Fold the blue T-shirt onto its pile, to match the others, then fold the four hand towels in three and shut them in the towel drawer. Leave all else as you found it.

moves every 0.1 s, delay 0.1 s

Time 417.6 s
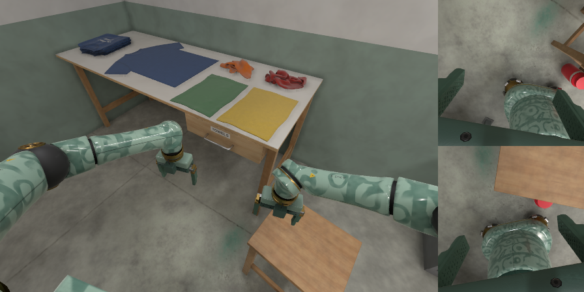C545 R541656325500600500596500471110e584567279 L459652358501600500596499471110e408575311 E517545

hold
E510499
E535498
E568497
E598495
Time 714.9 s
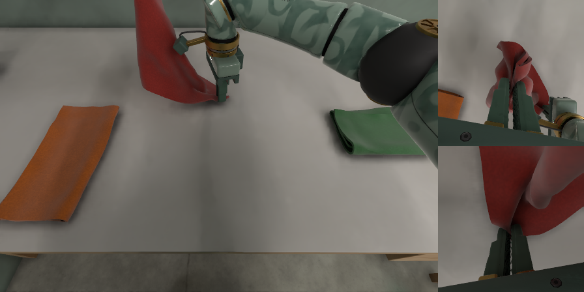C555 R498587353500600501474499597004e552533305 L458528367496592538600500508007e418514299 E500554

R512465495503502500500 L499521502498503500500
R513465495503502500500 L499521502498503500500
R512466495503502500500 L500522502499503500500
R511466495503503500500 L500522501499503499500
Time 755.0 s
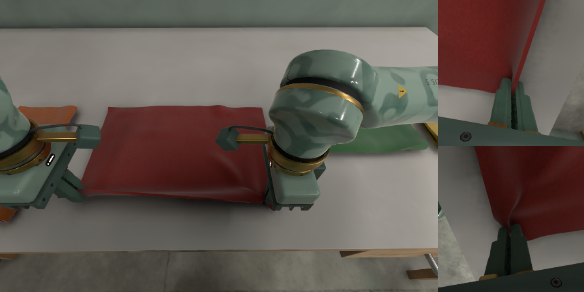C555 R519587285500600496499504600003e590542297 L433586284500600496501496400003e365539261 E500554

R501501499
Re501500496 Le501499498
Re502496493 L499501498e501496496
Re502492491 Le502492494
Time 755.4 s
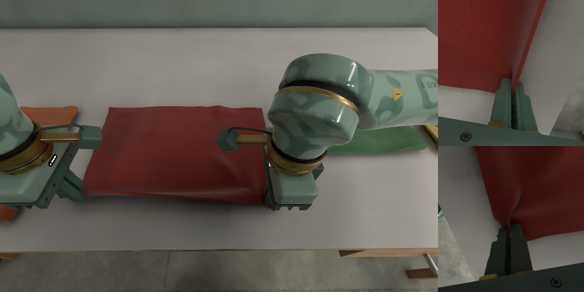C555 R519589286500600496499504600003e590544297 L433589286500600495501495400003e365541262 E500554

Re502491490 Le502492494
Re502490489 Le502491494
R501501499e502490489 Le502491494
Re502491490 L499500498e502491494
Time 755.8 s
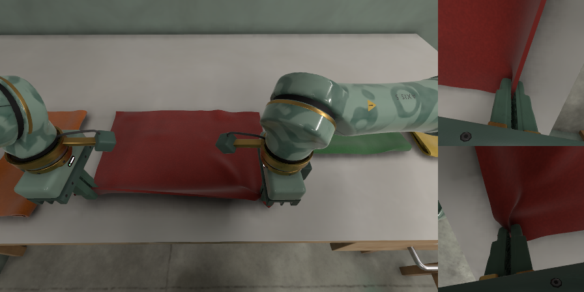C555 R519596290500600496499504600003e590548298 L433596289500600495501495400003e366545264 E500554

R501500499e501492492 Le502492495
Re501494494 L500500498e502494497
L500499498
hold
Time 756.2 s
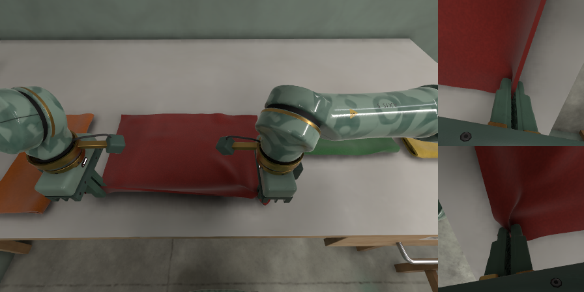C555 R519602293500600496499504600003e591550297 L433602293501600496501496400003e367547265 E500554

L499500498
hold
hold
R501499499499500500537 L499500498499500501538
hold
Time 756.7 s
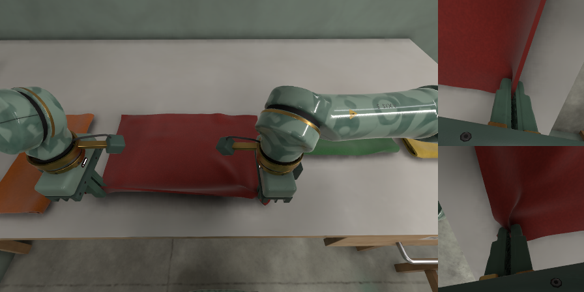C555 R519602293500600496499504600003e591550297 L433602292501600496501496400003e367547264 E500554

hold
hold
hold
hold
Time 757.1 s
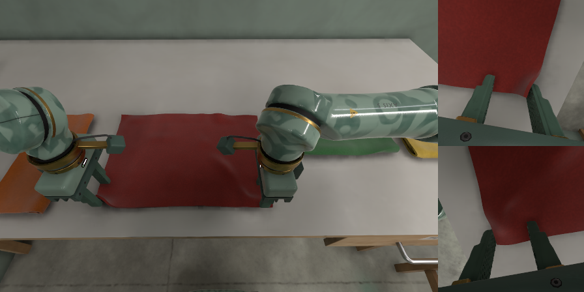C555 R519602293500600495499505600040e591550297 L433602292500600495501495400041e367547265 E500554

R500499493498500500500 L501499493498500500500
R501497486496500499500 L500498486496499500500
R501493480494499499500 L500495479494499500500
R501489478493499500500 L500491477492500500500
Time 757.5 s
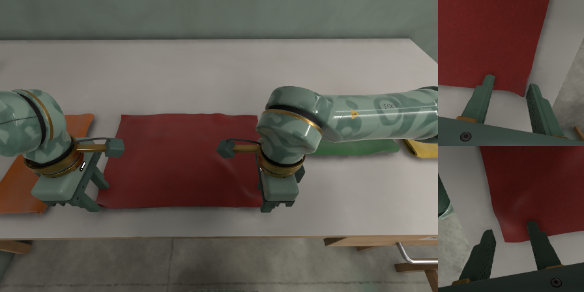C555 R519601289501600491499509600040e591550297 L433601288500600491502491400041e367547264 E500554

R502483484494500500500 L499484483494500500500
R502478493 L498478492
R504476501500500500500 L496474501500500500500
R505477506502500500500 L495475506502500500500
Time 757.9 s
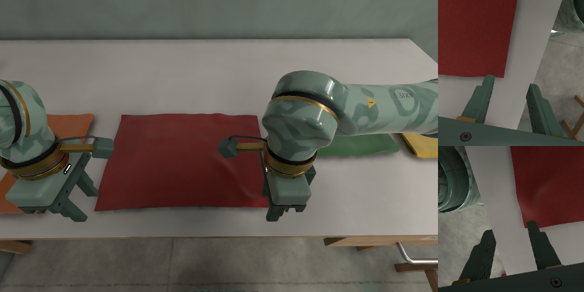C555 R520593284500599484499516599040e591549297 L432594283500599485501485401041e365543263 E500554

R505481507502500500500 L496480507
R504486506502500500500 L497485505501500500500
R502492503 L498492503
hold
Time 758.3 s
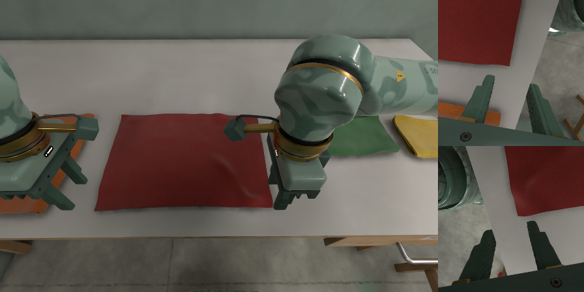C555 R522586287500599487499513599040e593543297 L430586286500599487501487401041e365539262 E500554

hold
hold
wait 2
B500507500
B499520501
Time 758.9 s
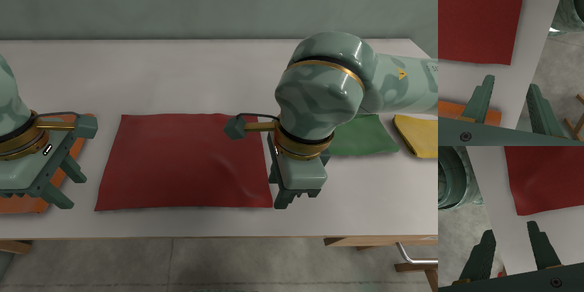C555 R521586287500599487499513599040e592542297 L430586286500599487502487401041e364538262 E500554

B498533502
R497499499 B498541502
B498545502
B498544502
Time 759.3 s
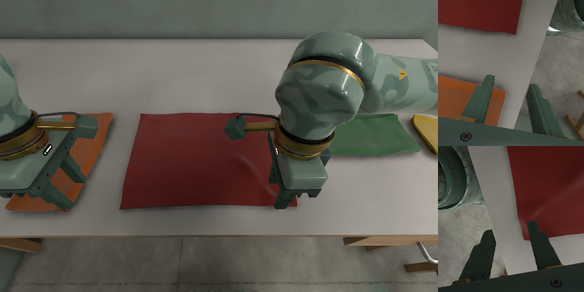C555 R522586287500599487499513599040e596542297 L430586286500599487501487401041e367538263 E500554

B499538501
B499528501
B499514501
hold
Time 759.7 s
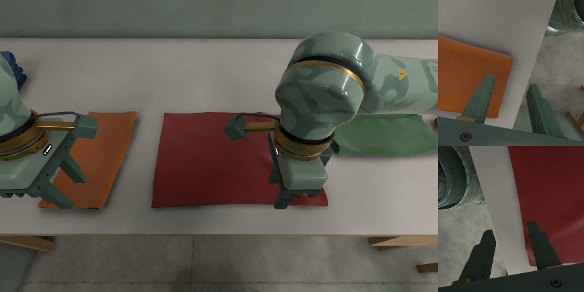C555 R522586287501599487499513599040e594542297 L430586286500599487501487401041e366538262 E500554

hold
hold
hold
hold
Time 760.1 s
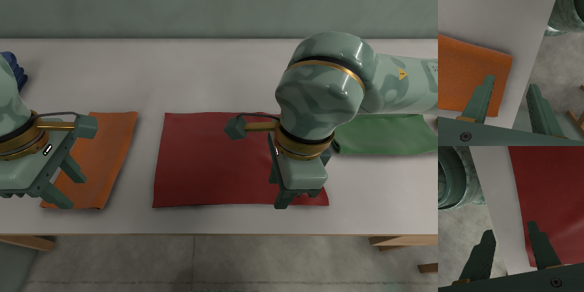C555 R522586287500599487499513599040e593542297 L430586286500599487502487401041e365538262 E500554

hold
R497500505501497500500 L503500500500497500500
R493499511501493500500 L505500501501493501500
R489499518502490500500 L508500502501490501500
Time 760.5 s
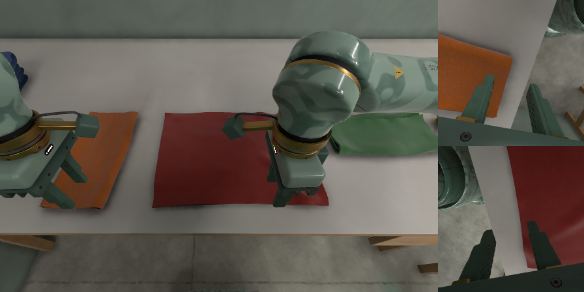C555 R521586289501599488494512599040e591541298 L431586286500599487506487401041e365538263 E500554

R486499522503487500500 L510500503501487501500
R484499525504485501500 L511500503501485501500
R484498526504485501500 L511500503501485501500
R485499525504485500500 L512499503501486501500
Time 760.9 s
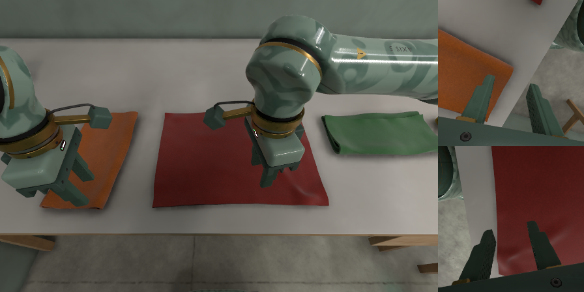C555 R515586298502600492476508597040e586538301 L435586287500599489524489404041e367538267 E500554

R485499525503485500500 L512499503502486501500
R484499526503486501500 L511500503502485501500
R484498526504486501500 L511500502501485501500
R484498525504485501500 L512500502501486501500
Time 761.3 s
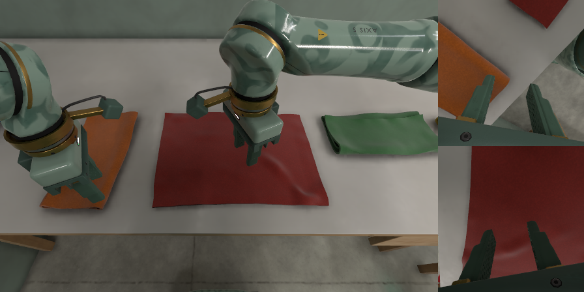C555 R508585310503600497455504589040e579534303 L440586289501600491545491411041e370537272 E500554

R484499524504485501500 L511500503502486501500
R484499524504486501500 L511500503502486501500
R484499524504486500500 L511500503501486500500
R483499523504485500500 L511500503501485500500
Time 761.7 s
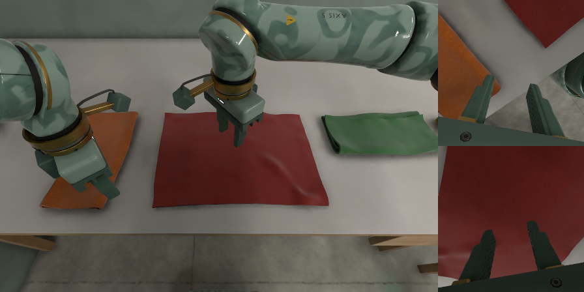C555 R501585321503600503437499578040e572531305 L445587290500600493563494423041e374535277 E500554

R482499522504485501500 L511500503501485501500
R482499522504485501500 L512500502501486501500
R482499521503485501500 L512500502501486501500
R481500519503486500500 L511501502501485501500
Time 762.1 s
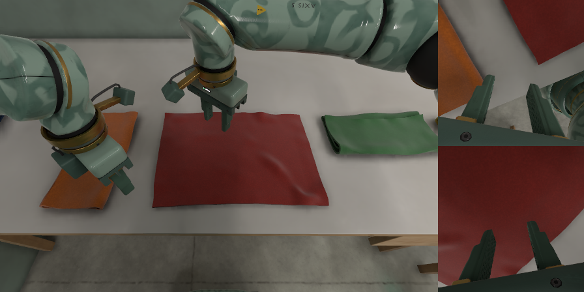C555 R493585332501600508419496559040e561529306 L450587291500600494580497441041e379533282 E500554

R480502517503486499500 L511503502502485500500
R478506516503485499500 L512505501502486500500
R475509515503485499500 L512507501501486500500
R474512513503486498500 L512510501501485500500
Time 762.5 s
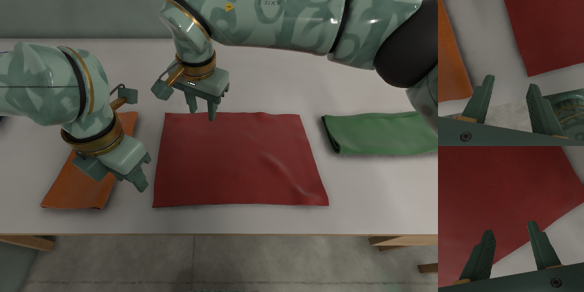C555 R485586338501599512409496542040e553528306 L455589292500600496590498457041e382532285 E500554

R472513512503486498500 L512512500501485500500
R472515511503485498500 L512512500502485500500
R471516511503485499500 L512512500502485500500
R471516511503485499500 L512513499501486500500
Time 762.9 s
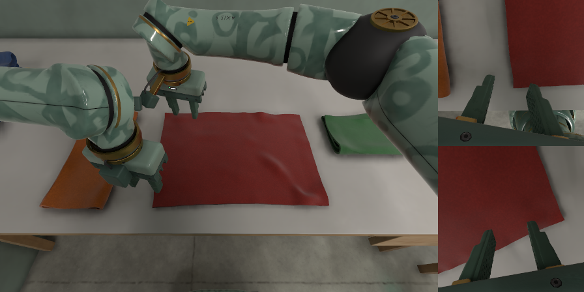C555 R473592344501599515402498521040e539531305 L460594293500600498598500479041e387533290 E500554

R472515511503486499500 L512512499501486500500e511509508
R477511509503488499500 L510509500502488499500
R484508506503492499500 L507506500501492499500
R492504503502496500500 L504503499500496500500
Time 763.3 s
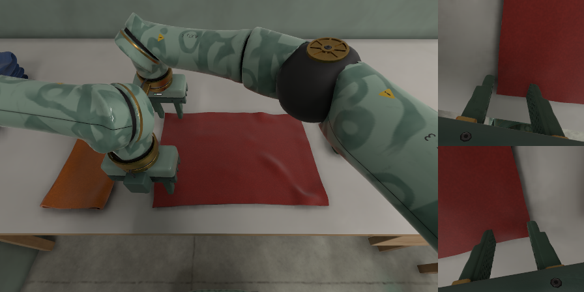C555 R463598349500598519400500502040e524536300 L464599293500600500600500498041e392537293 E500554

hold
hold
R499499499500500500500
hold
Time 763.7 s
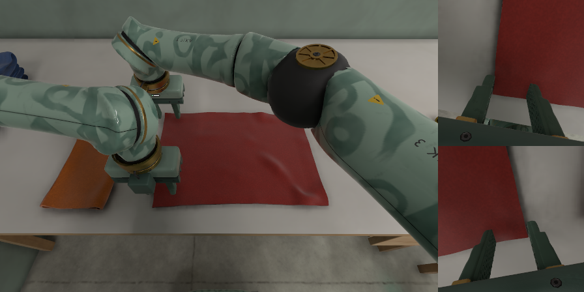C555 R461599349500598520400500500040e521537299 L465600293500600500600500500041e393537294 E500554

R500500499
L500500500
R501502500 L500503500
R500505500 L499506499
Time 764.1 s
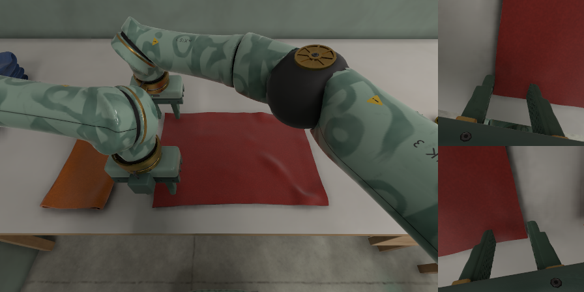C555 R461599349500598520400500500040e521538299 L465600293500600500600500500041e393537294 E500554

R500510499 L499510499
R500512499 L499512499
R501510499 L499511499
R501507500 L499508499
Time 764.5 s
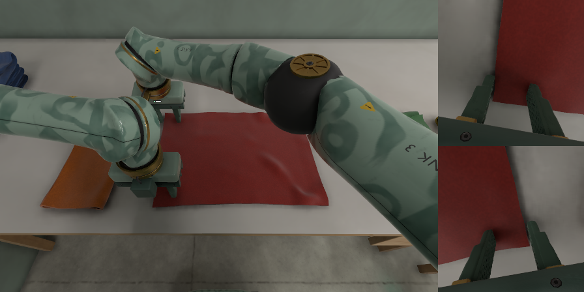C555 R461604349500598520400500500040e521540298 L465604293500600500600500500041e393540294 E500554

R500504500
hold
hold
R500502500500500500493 L500502499500500500493
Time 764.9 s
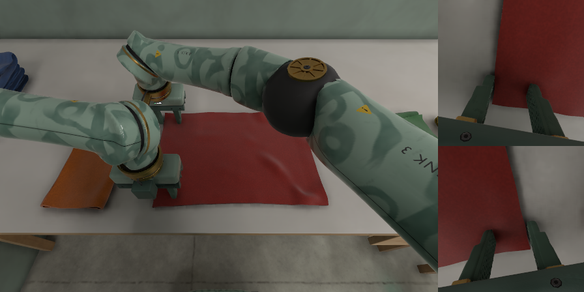C555 R461604349500598520400500500040e520541298 L464605293500600500600500500041e392541293 E500554

hold
R500503500500500501493 L499502499500500501493
hold
R500502500500500500493 L500503500499500501493
